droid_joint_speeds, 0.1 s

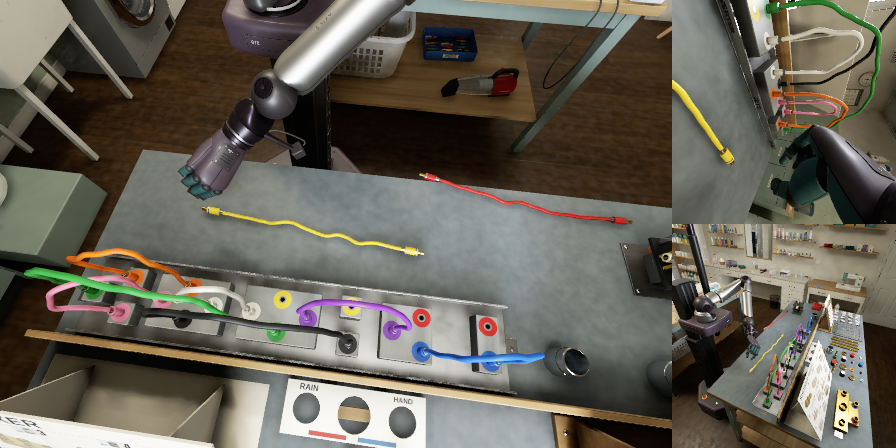R joints -68 75 -63 126 -15 -5 43, 463 -88 985, -6 -75 -66, 100 -9 0, 11, tips 15 28 125, 15 65 126, 6 44 74, -10 41 66, -21 39 60. Torso joints 803. Base. Camera 751 219 1506, -41 -5 -91, -13 99 1

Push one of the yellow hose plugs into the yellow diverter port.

[0.09, 0.33, 0.23, -0.24, 0.21, 0.09, 0.13, 0.89, 0.000, 0.000, 0.000, 0.000, 0.000, 0.000, 0.000, 0.000, 0.000, 0.000, 0.000, 0.000, 0.000, 0.000, 0.000, 0.001, 0.000, 0.000, 0.00]
